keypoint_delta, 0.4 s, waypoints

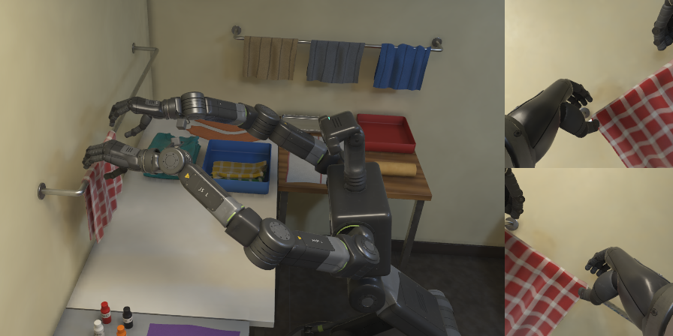R -350 788 1384, -71 71 -6, -70 -71 -6, 40, tips 15 20 124, 21 74 125, 4 74 125, -12 75 121, -28 77 109. L -361 788 1170, -69 71 13, 69 71 -14, 40, tips 15 -19 124, 21 -75 125, 4 -75 125, -12 -75 122, -27 -77 109. Base. Camera 1246, 2 55 83, 100 -4 0

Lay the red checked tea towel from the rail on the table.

R465528500501500501506507501t500500500l500500500 L466528502500498501505505499t500500500l500500500 B500500500
